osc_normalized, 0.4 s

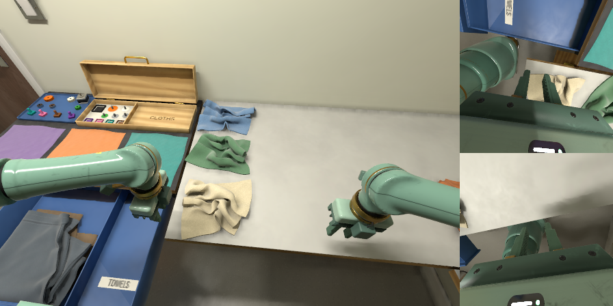R 363 -239 912, 1 7 -100, 1 -100 -7, 33. L 361 231 912, 0 4 -100, 100 -1 0, 26. Base. Head 7 49. Camera 117 9 1458, 65 8 -75, 12 -99 0

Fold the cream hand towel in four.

[0.000, 0.000, 0.000, 0.000, 0.000, 0.000, 0.39, 0.000, 0.000, 0.000, 0.000, 0.000, 0.000, 0.52, 0.271, 0.000, 0.002, 0.000, 0.000]
